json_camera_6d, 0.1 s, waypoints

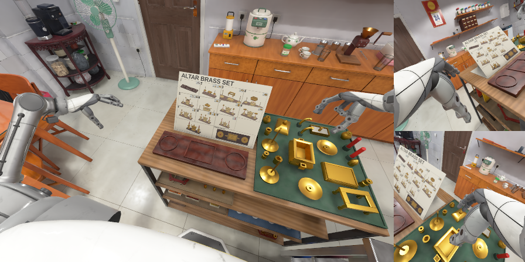R 454 -39 542, -31 61 73, -4 -77 63, 76, tips 11 6 134, 26 97 135, 6 98 135, -11 44 71. L -374 -68 668, 44 47 77, -55 81 -18, 104, tips 9 10 133, 25 -112 135, 6 -113 135, -11 -113 131. Base. Camera 652, 0 -63 -78
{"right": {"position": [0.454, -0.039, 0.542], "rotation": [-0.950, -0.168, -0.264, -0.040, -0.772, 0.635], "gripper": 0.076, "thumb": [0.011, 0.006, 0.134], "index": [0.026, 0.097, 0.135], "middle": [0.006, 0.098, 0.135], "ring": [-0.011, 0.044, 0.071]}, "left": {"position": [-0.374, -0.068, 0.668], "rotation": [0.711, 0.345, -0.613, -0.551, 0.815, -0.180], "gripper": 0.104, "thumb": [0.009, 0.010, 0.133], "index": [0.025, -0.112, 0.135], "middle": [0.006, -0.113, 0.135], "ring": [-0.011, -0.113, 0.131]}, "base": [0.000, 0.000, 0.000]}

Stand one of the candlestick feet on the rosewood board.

{"right": {"position": [0.390, -0.042, 0.607], "rotation": [-0.766, -0.388, -0.512, -0.035, -0.770, 0.637], "gripper": 0.038, "thumb": [0.014, 0.025, 0.134], "index": [0.026, 0.076, 0.135], "middle": [0.006, 0.077, 0.135], "ring": [-0.011, 0.044, 0.071]}, "left": {"position": [-0.375, -0.067, 0.668], "rotation": [0.712, 0.344, -0.612, -0.551, 0.813, -0.185], "gripper": 0.104, "thumb": [0.009, 0.010, 0.133], "index": [0.025, -0.112, 0.135], "middle": [0.006, -0.113, 0.135], "ring": [-0.011, -0.113, 0.131]}, "base": [0.000, 0.000, 0.001]}
